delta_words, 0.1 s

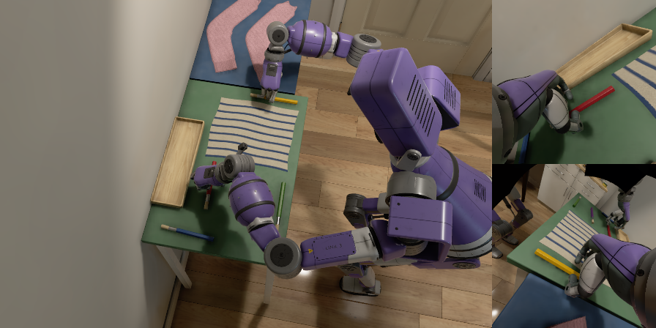R 75 1378 935, 0 100 0, -21 0 -98, 15, tips 17 26 106, 17 68 108, 6 44 74, -10 41 66. L -139 1379 593, 0 100 0, 99 0 -15, 16, tips 17 -25 106, 17 -69 108, 6 -43 74, -11 -40 66. Base. Camera 1402, -1 90 43, 100 2 0

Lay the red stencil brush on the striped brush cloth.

R down 14 away 1 ccw 1 close 1t500500500i500500500m500500500r500500499 L left 1 down 14 near 1 ccw 1 open 1t500500500i500500500m500499500r500500500 B500500500
